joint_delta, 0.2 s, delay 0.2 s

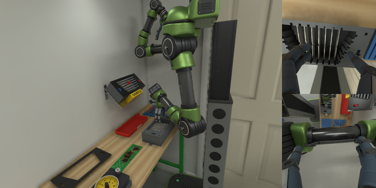R joints 2 80 130 1 111 -1, 253 -229 1513, 0 0 -100, 100 0 0, 126, tips 0 -75 146, 12 74 147, -12 74 147. L joints -41 -21 134 32 -88 130, 247 0 959, 0 1 -100, -12 -99 -1, 86, tips 0 52 146, 12 -51 147, -12 -50 147. Torso joints 708. Base. Camera -54 969 1471, 40 -86 -31, -92 -40 -7

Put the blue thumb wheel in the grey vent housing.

L395571432456549593463t500480484i500521484m500520484 B500500500
